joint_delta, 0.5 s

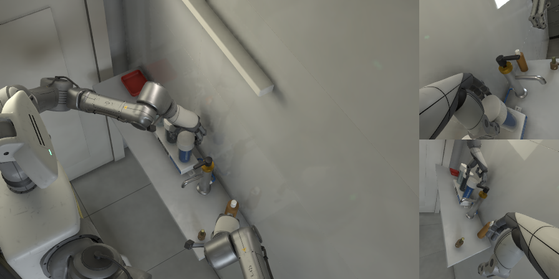R joints 69 76 -93 125 -133 33 -134, 464 -208 183, 0 0 -100, 76 65 0, 60, tips 12 13 134, 26 88 135, 7 89 135, -11 43 71. L joints 22 37 -38 124 32 -76 22, 554 138 167, 0 0 -100, -81 59 0, 55, tips 13 -14 134, 24 -88 135, 4 -84 136, -11 -44 62. Torso joints 876. Base. Camera 81 -546 1600, 33 39 -86, 85 -53 8

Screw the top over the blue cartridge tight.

R500500500500500500500501t500500500m500500500r500500500 L520510521601505390582531t498514500i501484500m503481499r500501507 B500500500
